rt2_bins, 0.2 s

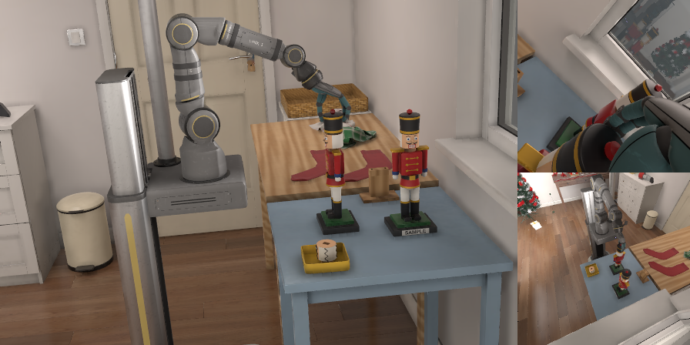R 444 5 340, -1 0 -100, 100 -9 -1, 49, tips 14 10 105, 18 72 105, 4 72 105. Base. Camera 138 -1852 822, 4 95 -32, 99 -7 -8

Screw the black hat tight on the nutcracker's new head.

0 128 128 128 128 128 59 145 128 128 128 128 128 128 128 128 128 128 128 128
